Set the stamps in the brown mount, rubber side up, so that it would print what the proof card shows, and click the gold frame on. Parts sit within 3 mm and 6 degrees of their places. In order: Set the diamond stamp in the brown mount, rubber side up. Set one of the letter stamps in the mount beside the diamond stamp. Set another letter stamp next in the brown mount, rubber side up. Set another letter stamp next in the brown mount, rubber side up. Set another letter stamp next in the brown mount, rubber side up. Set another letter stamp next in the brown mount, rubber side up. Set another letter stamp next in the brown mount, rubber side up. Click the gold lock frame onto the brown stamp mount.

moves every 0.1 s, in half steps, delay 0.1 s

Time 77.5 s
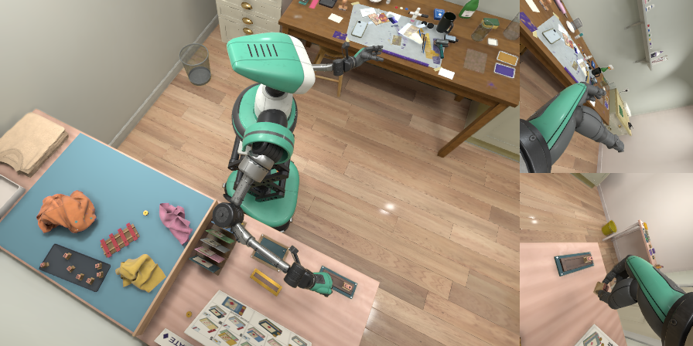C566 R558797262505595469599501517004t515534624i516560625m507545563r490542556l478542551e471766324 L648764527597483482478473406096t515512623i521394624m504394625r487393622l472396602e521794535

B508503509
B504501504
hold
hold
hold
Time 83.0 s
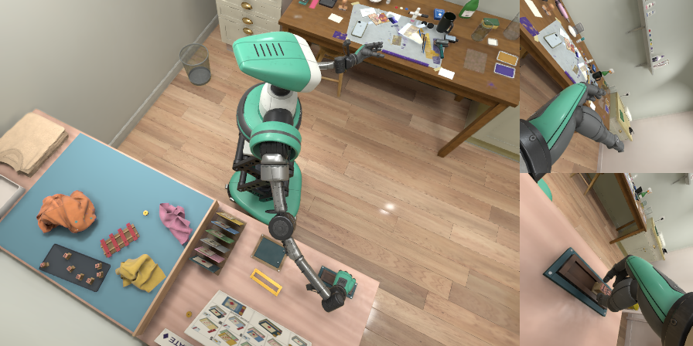C566 R588833267529595487543499590013t515527624i515567626m506543573r490539563l479539558e521767314 L650764531597483485481473406096t515512623i521394624m504394625r487393622l472396602e523794536

R504446508501514503500r500501502
R508452513502522504500l500500501e448470488
R511462515503530502500
R511470515506532499500
R510466514505532496500r500500501
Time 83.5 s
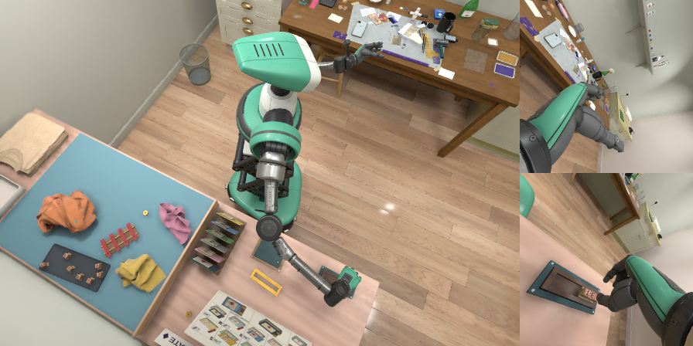C566 R590822270524596483559499581013t515527624i515567626m506543574r490540565l479539560e509761311 L649764531597483485481473406096t515512623i521394624m504394625r487393622l472396602e523794536

R511460515505534496500
R513452516505534496500
R512444518507532497500
R511440520507532497500
R504446515507530500500
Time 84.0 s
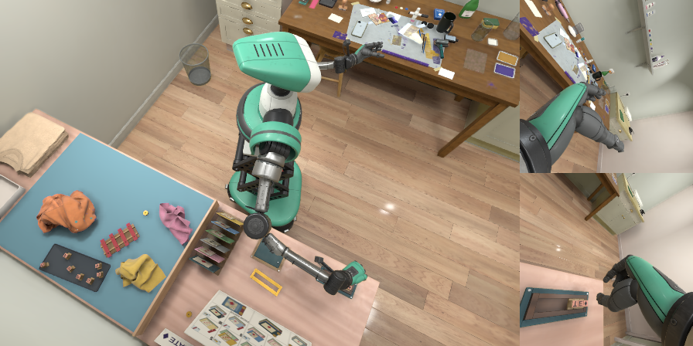C566 R593809274522596481580493559013t515527624i515567626m506543574r490540566l479539560e498760313 L649764531597483485481473406096t515512623i521394624m504394625r487393622l472396602e523794536

R498456510506526499500e477498506
R495466507506520499500
R495474504503514499500
R497486501503508499500
hold
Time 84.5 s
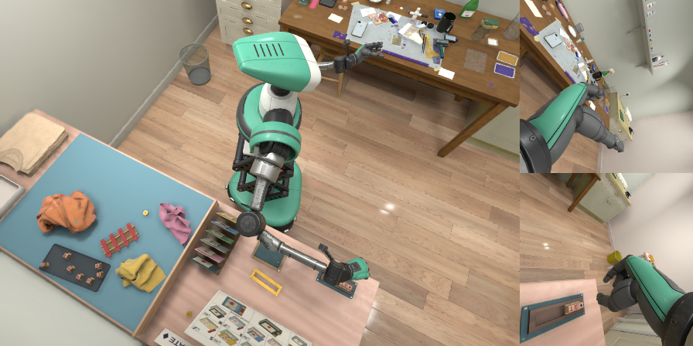C566 R592800276519596481590491542013t515527624i515567626m506543574r490540566l479539560e492760315 L649764531597483485481473406096t515512623i521394624m504394625r487393622l472396602e523794536

R500500500
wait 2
B498499495
B496497487
B493495478
B490494470
